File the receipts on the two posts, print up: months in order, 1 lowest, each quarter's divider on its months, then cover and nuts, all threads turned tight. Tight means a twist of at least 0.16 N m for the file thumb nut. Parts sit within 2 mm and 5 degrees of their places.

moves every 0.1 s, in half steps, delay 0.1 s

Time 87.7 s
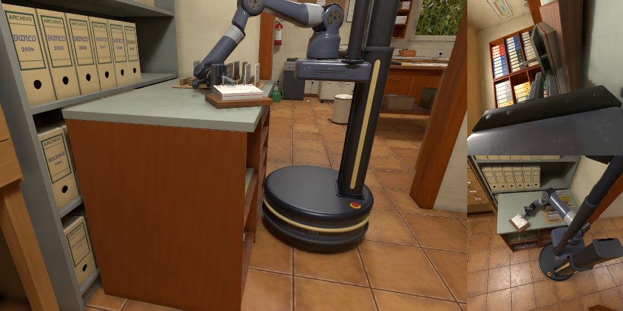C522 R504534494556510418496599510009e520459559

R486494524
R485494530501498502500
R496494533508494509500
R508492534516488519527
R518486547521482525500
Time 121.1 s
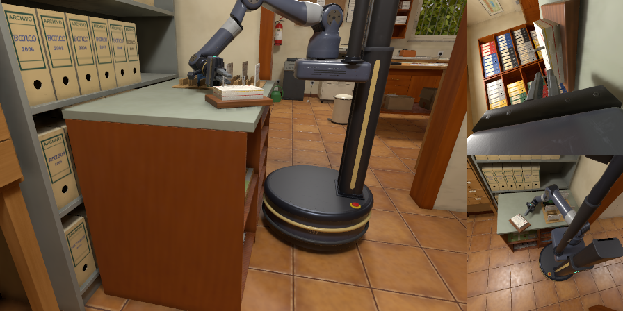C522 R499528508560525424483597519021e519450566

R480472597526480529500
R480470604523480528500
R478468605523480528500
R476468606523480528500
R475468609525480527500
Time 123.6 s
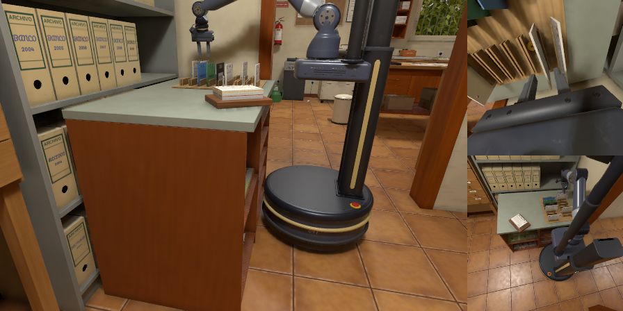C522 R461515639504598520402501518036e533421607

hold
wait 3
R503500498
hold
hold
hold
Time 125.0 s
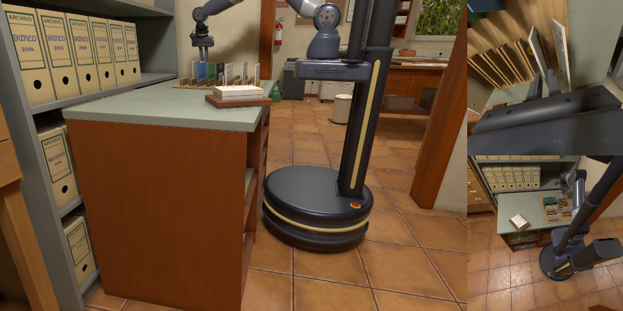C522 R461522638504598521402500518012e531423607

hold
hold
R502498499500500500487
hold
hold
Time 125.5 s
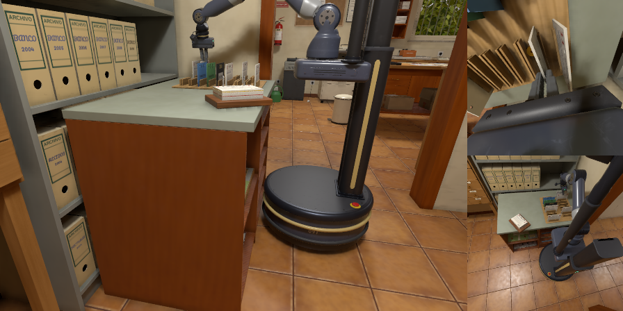C522 R462523638504598521402500518004e531424607

hold
R501496502
R501482502
R502460499
R504432495
R505412488
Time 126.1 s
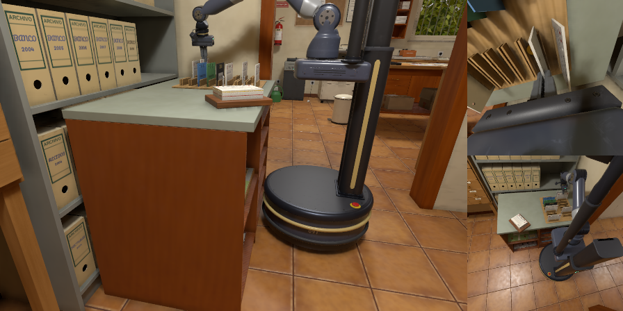C522 R461519638504598521402500518003e532422607

R511408468497502499500
R519416445495504496500
R526432422490508487500
R531450406484512481500
R533474398480514477500
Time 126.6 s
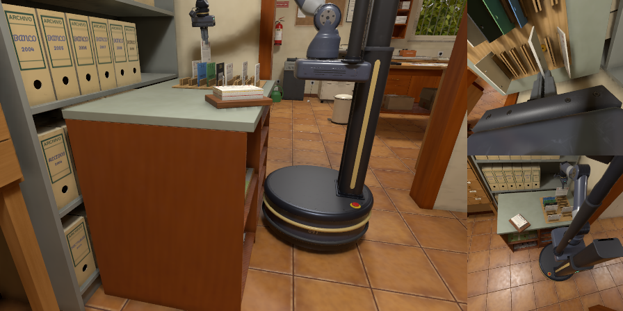C522 R465497626508598517402505522003e539411600

R536488391478516474500
R538496390477518472500
R539496387477518472500
R539498387475518473500
R539498387475518473500
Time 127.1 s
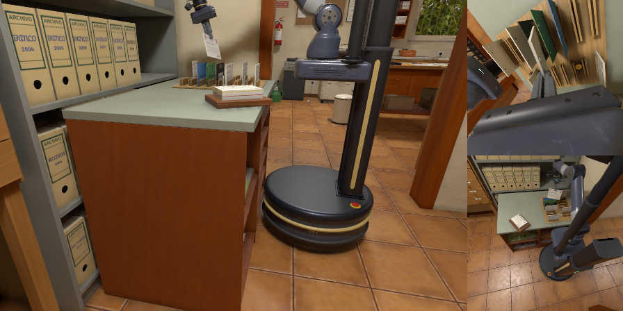C522 R475493597533594495411532532003e537412593

R537496388477518472500
R535496389477518472500
R535496389475518473500
R534496388475518473500
R533500390478518474500
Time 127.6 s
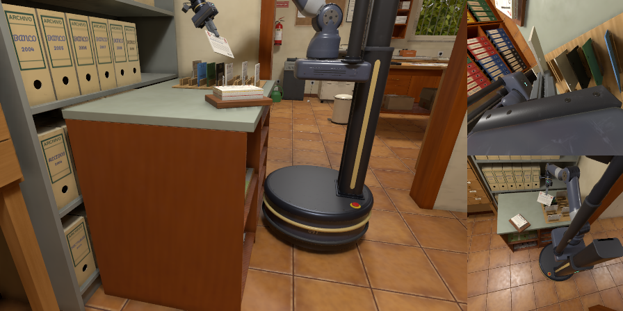C522 R485492566552579469429561536003e534415585

R533508390478518474500
R533520393476518475500
R530532397478518474500
R529544402479518475500
R526552406480518477500
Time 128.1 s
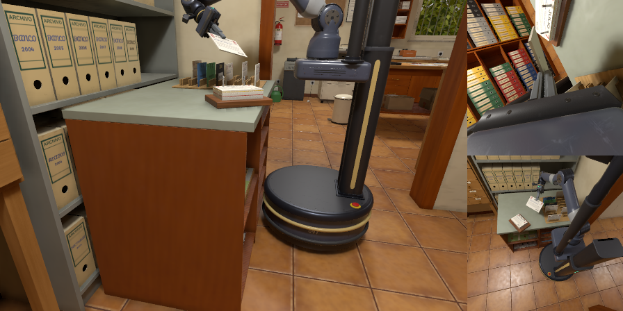C522 R493495537563557446452582531003e530420577

R526554406480516477500
R526554409480516477500
R526554409480518477500
R523554413480518477500
R523554420479518475500
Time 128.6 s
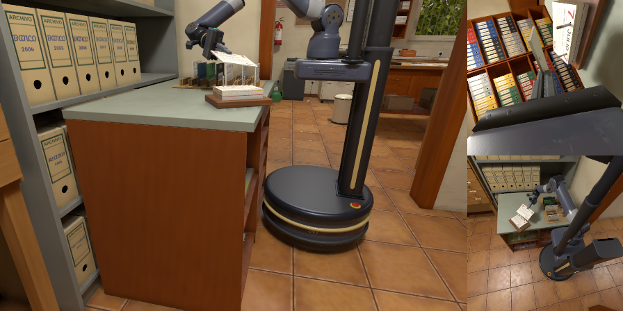C522 R500510511563531429476595520003e524434567

R518552432479518475500
R511542452482514481500
R508530470487510486500
R506516487493506492500
R503508498
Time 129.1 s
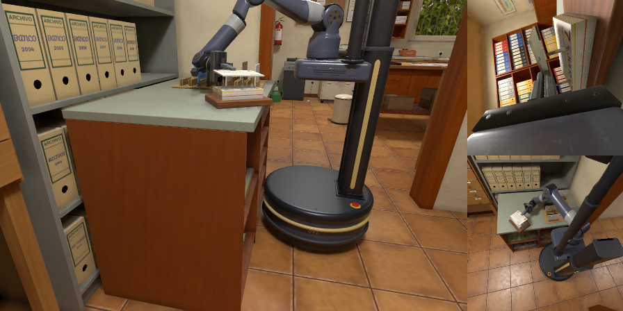C522 R504522494557507418497600506003e521451559

R501502502
hold
hold
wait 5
R502498503
R502502503
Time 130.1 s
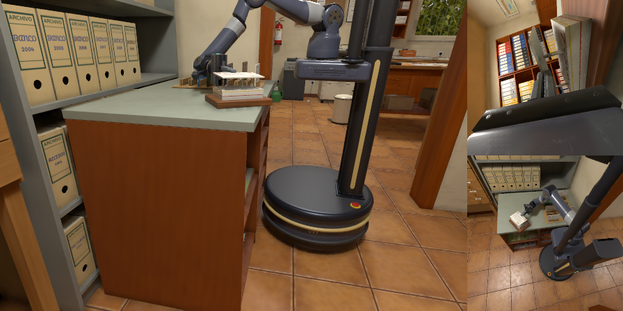C522 R505523494556505417498600505003e521452559

R501504502
R501506502
R501508502
R501510502
R501508502
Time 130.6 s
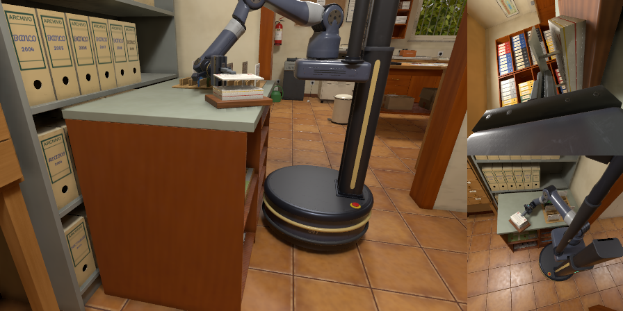C522 R504525494556505417498600504003e520455559

R501502502
hold
hold
R501504502503500501500
R501508502
R504510502504500502500
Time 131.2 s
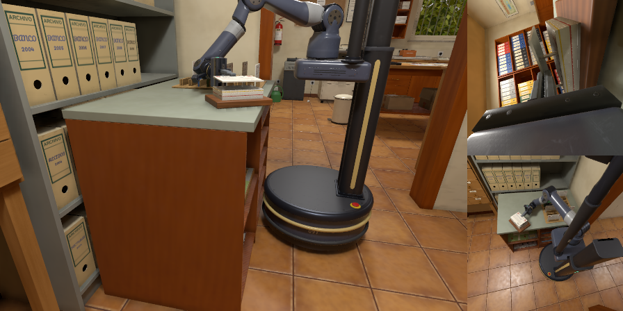C522 R504526494556506417498600506003e520455559

R504512502505500501500
R501512502505500501500
R501514502504500502510
R501516502505500504506
R501510502504500502500
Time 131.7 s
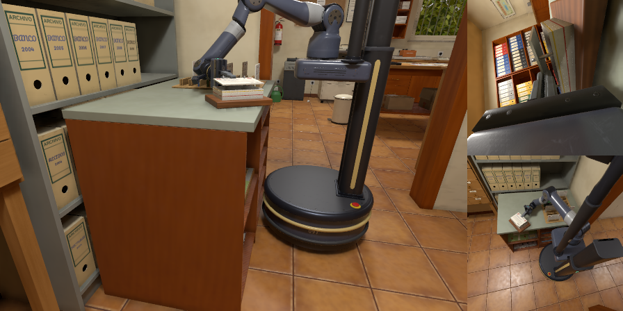C522 R504529494556508418497600508009e520456559

hold
R501508502
R498508508
R493506516
R486504527
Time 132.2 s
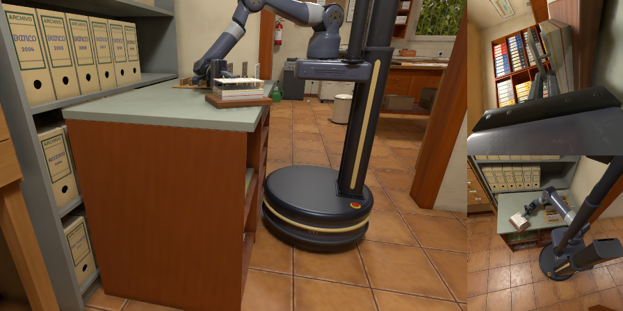C522 R504529494556509418497600508011e520456559

R482504536504500502500
R494496534509494511500
R512496532516488519528
R525496543521482525500
R531496561526480529500
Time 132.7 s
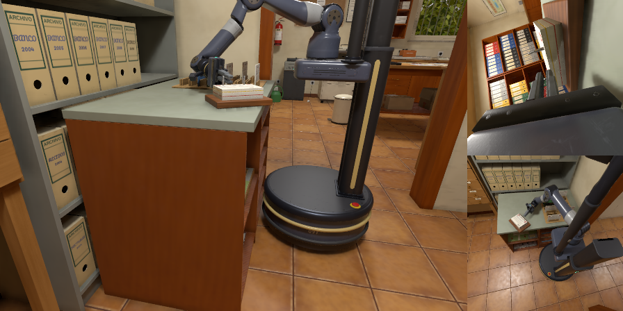C522 R503530504559521422486598516017e520449564

R534492570527478531500
R536488574525478532500
R535486577525478532500
R536484578527478531500
R536482578527478531500
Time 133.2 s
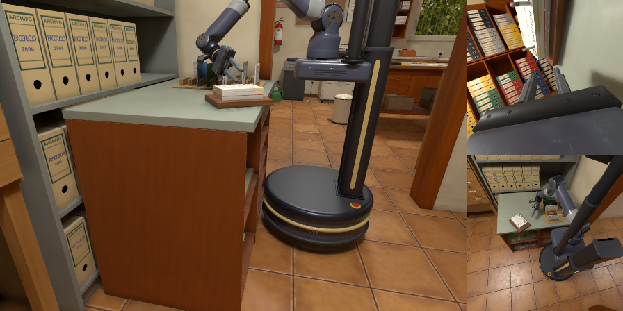C522 R511527521562552441458585531036e526430568

R534482578527478531500
R532482579527478531500
R532482579527478531500
R532480579527478531500
R532480579527478531500
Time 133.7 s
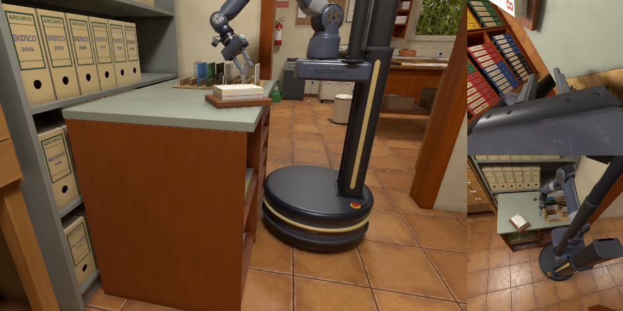C522 R519523543551580469429560538036e540409572

R530480580527478531500
R529480578527478531500
R529480578527478531500
R528482576527478531500
R522486566526480529500
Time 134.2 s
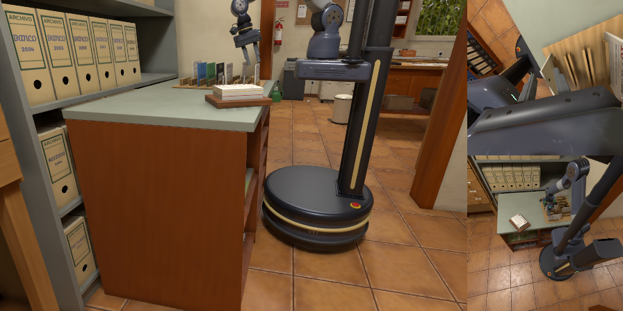C522 R527517566525597502408523530036e563390576

R518490554524482525500
R512494537519486521500
R507496524513490514500
R503500512507494508500
R502502503
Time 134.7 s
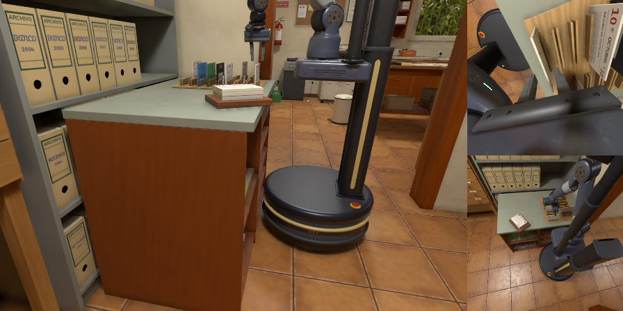C522 R530515577505598519402501519036e571386577

hold
hold
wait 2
R501500502
R500502500
hold
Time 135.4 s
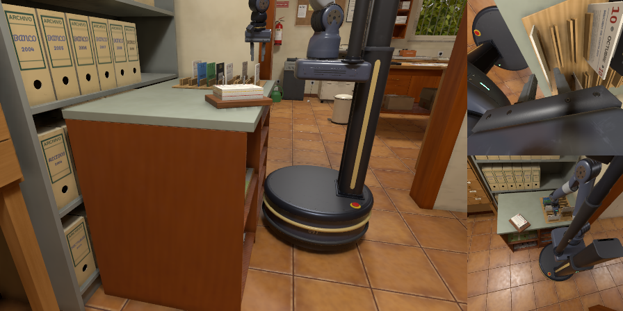C522 R530516577504598521402500519036e571386577

hold
R501498502
hold
R501502502500500500490
R502516503
R503528505500500500488
R502530503
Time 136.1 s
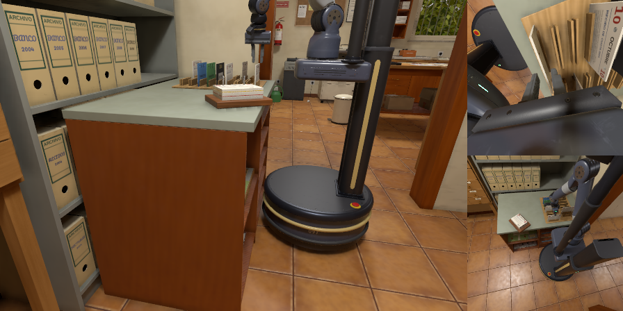C522 R530518578504598521402500519022e570387576

R504526502500500500494
R503516501
R501508502500500500488
hold
hold
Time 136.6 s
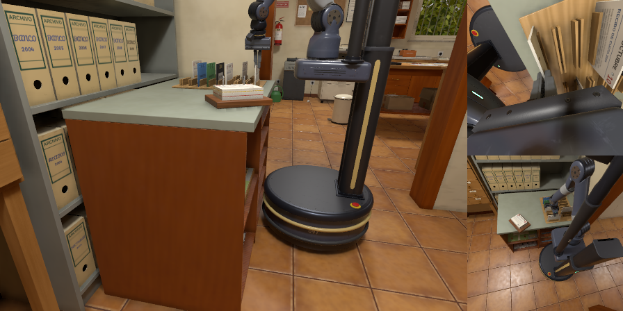C522 R530523578504598521402500518004e564390575

hold
R501496502
R501484502
R500466500
R500440496496502498500
R500424488493506492500
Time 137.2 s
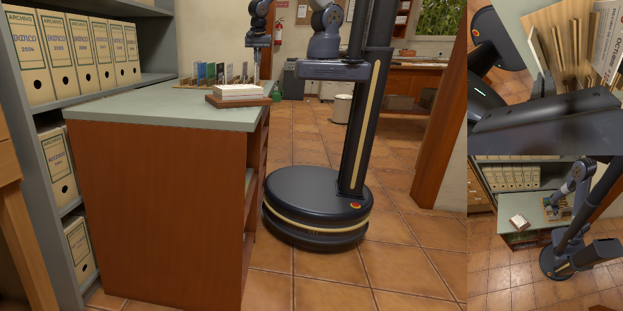C522 R530518578505598520402501519003e571386577

R496438472485512483500
R491460452478518474500
R483480436475520468500
R480492426473518469500
R478498423474518471500
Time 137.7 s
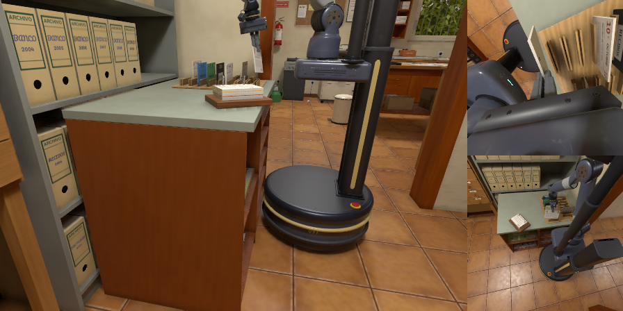C522 R528506567524597504407521529003e571387578

R478498423474520471500
R477496421473522469500
R478496423473520469500
R478496423474520471500
R477496421474520471500
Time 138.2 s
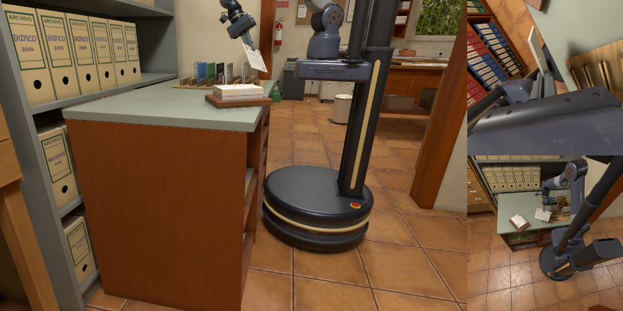C522 R522505543550582473426557536003e551399573

R477498421473520469500
R476502424475522468500
R474514423475522468500
R473526421473520469500
R474538423474520471500
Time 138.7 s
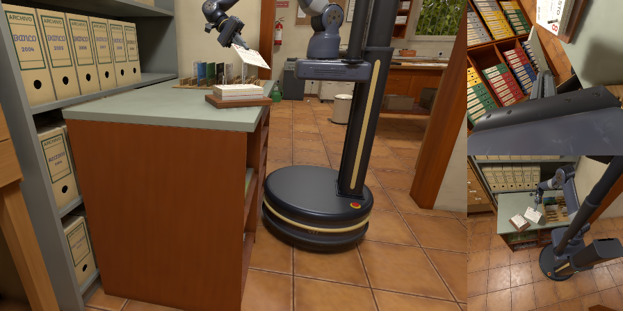C522 R515505524562559448450581532003e538412569

R475544425474522471500
R473544426476522470500
R474544427476522470500
R478542439476520470500
R482536453478518474500
